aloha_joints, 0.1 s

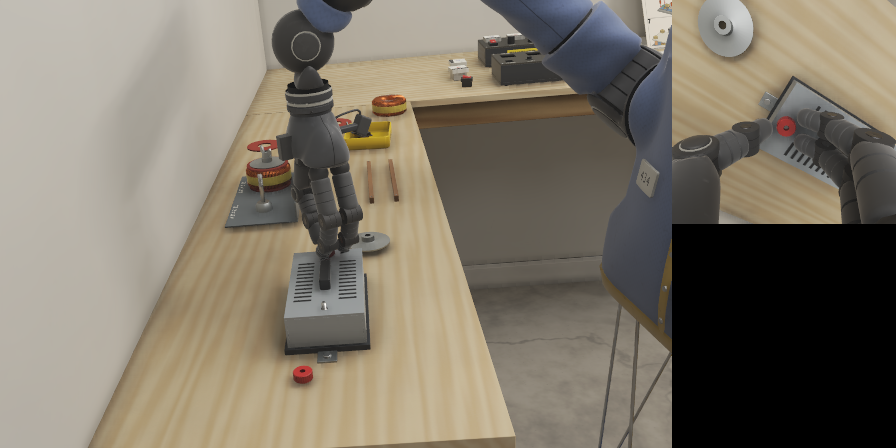R joints 137 18 -117 110 -65 38 71, 659 5 79, -1 0 -100, -31 95 0, 24, tips 0 -24 177, 15 23 178, -15 23 178. Torso joints 445. Camera 746 914 494, -10 -91 -40, -98 15 -9
[2.389, 0.318, -2.034, 1.915, -1.138, 0.670, 1.242, 0.16, 0.000, -0.024, 0.177, 0.015, 0.023, 0.178, -0.015, 0.023, 0.178, 0.445]

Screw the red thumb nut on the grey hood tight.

[2.412, 0.302, -2.076, 1.919, -1.087, 0.676, 0.866, 0.14, 0.000, -0.021, 0.177, 0.015, 0.020, 0.178, -0.015, 0.019, 0.178, 0.446]
